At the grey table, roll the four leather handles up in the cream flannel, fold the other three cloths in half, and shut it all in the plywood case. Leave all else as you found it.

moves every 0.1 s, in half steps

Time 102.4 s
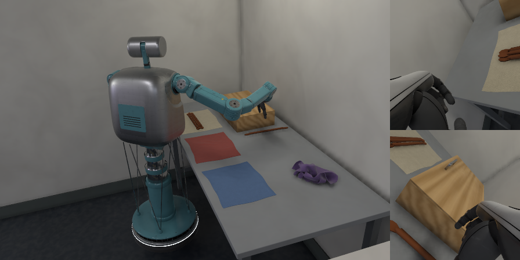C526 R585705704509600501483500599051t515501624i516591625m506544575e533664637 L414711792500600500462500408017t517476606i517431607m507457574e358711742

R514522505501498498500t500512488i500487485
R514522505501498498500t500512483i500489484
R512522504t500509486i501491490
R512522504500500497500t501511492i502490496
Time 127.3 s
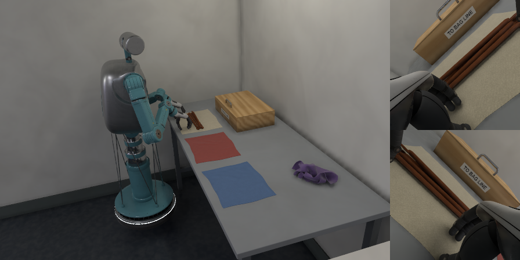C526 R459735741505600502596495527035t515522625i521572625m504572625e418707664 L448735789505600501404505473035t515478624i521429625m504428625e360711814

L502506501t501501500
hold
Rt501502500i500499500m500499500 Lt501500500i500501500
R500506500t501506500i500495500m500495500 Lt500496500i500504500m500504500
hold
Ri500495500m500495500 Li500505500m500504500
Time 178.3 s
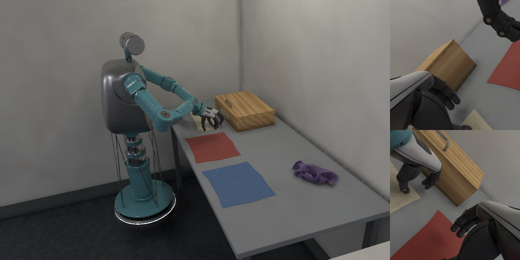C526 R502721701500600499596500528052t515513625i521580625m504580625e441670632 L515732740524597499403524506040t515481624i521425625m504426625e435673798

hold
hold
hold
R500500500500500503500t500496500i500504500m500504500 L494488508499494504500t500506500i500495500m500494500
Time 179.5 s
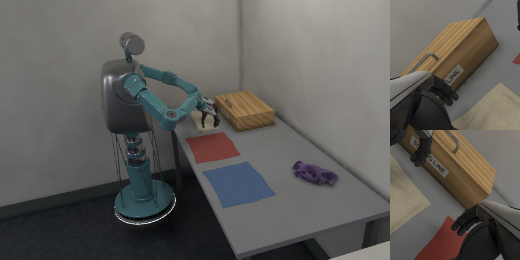C526 R502720711487599496595513528059t515510625i521584625m504584625e448674641 L503722759502600499401501484060t515490624i521416625m504416625e436668815

R499500544497500510500 L470496560498488519500
R498498546497500510500 L470496560498488519500
R498498549496500509500 L472496561497490518500e488492549
R499500552496500509500 L472498561496490519500
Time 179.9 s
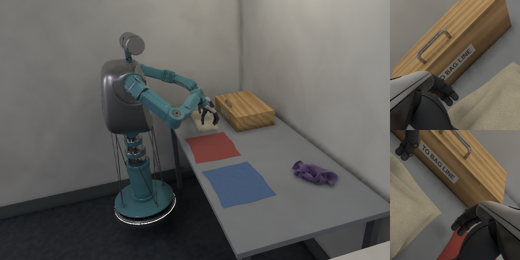C526 R501720721480598493594521527059t515510625i521584625m504584625e454677651 L496721772489599497404488476060t515490624i521416625m504416625e434668825

R496502555497500510500 L472498561497492520500
R494504561498500513500 L472502561497494520500
R494504565498500513500e528500566 L474502558496496519500
R491504568495500514500 L474504555494498521500
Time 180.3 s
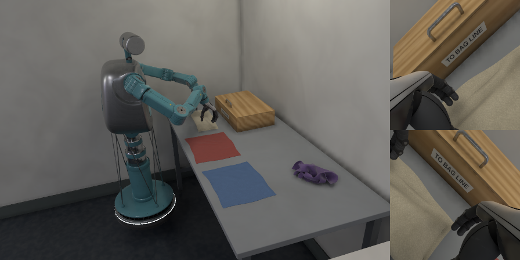C526 R499720734470595491591531526059t515510625i521584625m504584625e459678664 L490721784475597493407474473060t515490624i521416625m504416625e430667834

R490504567495500514500 L476504552494500521500
R490504567498500513500 L477506550496500519500
R492506564499500512500 L478506549495500516500
R493504552498500509500 L484504538495500514500
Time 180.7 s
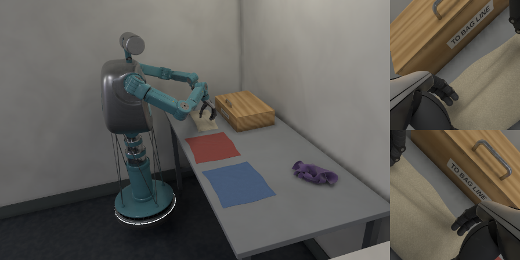C526 R497721748461592489588540525059t515510625i521584625m504584625e463678680 L485722794463592489412461475060t515490624i521416625m504416625e426667841

R495502534498500506500 L488502526497500510500
R498502516
L498500503
R500500500500500500500
hold
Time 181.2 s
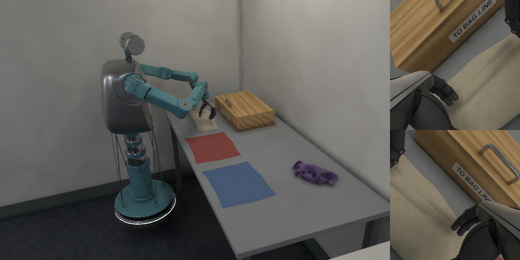C526 R496722751460591488587542525059t515510625i521584625m504584625e463678685 L483722797460591488413458475060t515490624i521416625m504416625e425667843

hold
R504504501 L504504501e503494500
R508508503 L506508502
R510512503 L509512502
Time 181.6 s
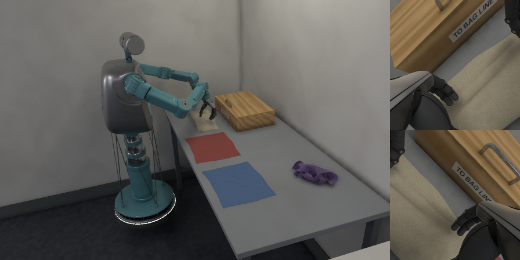C526 R497723751460591488587542525059t515509625i521584625m504584625e463677685 L484723797460591488413458475060t515490624i521416625m504416625e425666843

R512516504 L510516503
R510518503 L509518502
R509520502 L504520501
R504522501 L502522501
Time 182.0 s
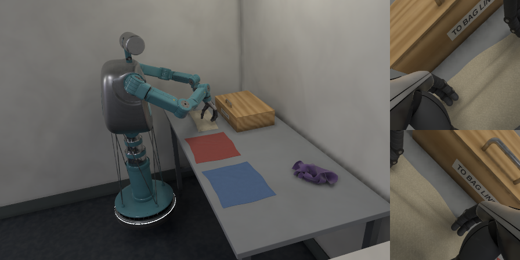C526 R500727752459591488587542525059t515509625i521584625m504584625e463678687 L486727797459591488413458475060t515490624i521416625m504416625e425667842

R502522501 L502522501
R500516500 L500516500
R500510500 L500510500
R500506500
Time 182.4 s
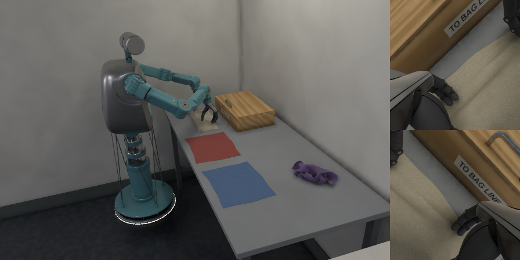C526 R500730752460591488587542525059t515509625i521584625m504584625e462679687 L486730797459591488413458475060t515490624i521416625m504416625e425669841

hold
hold
hold
R496500499 L498500499
